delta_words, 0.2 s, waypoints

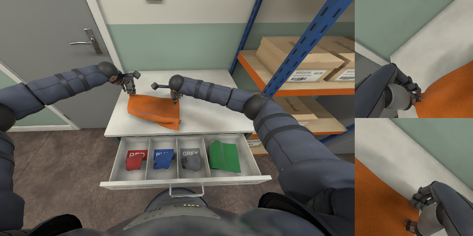R -14 493 526, 0 100 2, 0 -2 100, 30, tips 14 24 124, 21 69 125, 4 69 125, -12 70 121, -28 72 109. L -252 438 528, 0 100 3, 0 3 -100, 0, tips 14 -39 125, 22 -53 126, 2 -50 125, -13 -47 122, -28 -49 109. Base. Head -5 52. Camera 1310, 0 79 62, 100 0 0

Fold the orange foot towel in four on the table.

R down 5 tipaway 0 close 10t501506501i500497501m499495500r500495500l501494500 L down 1 away 1 tipaway 0t506461479i497525489m503510495r500500500l500501500 B500500500 E500500
